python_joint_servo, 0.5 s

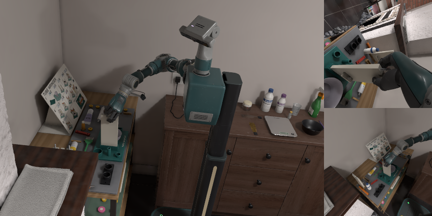R joints 56 61 -72 124 65 -42 -38, 472 -75 230, 51 2 -86, -1 100 2, 9, tips 15 37 124, 24 60 125, 7 60 125, -10 43 56, -22 42 51. Torso joints 775. Base. Camera 231 1333 1194, -1 -85 -52, -99 -5 10
arm.servo_j([0.974, 1.057, -1.255, 2.171, 1.137, -0.732, -0.658])
arm.gripper.move(0.009)
arm.move_thumb(0.015, 0.037, 0.124)
arm.move_index(0.024, 0.060, 0.125)
arm.move_middle(0.007, 0.060, 0.125)
arm.move_ring(-0.010, 0.043, 0.056)
arm.move_little(-0.022, 0.042, 0.051)
torso.move(0.775)
base.move(0.000, 0.000, 0.000)

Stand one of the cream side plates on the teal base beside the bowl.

arm.servo_j([0.947, 1.052, -1.265, 2.157, 1.110, -0.708, -0.663])
arm.gripper.move(0.000)
arm.move_thumb(0.018, 0.059, 0.115)
arm.move_index(0.022, 0.048, 0.121)
arm.move_middle(0.006, 0.050, 0.120)
arm.move_ring(-0.010, 0.042, 0.056)
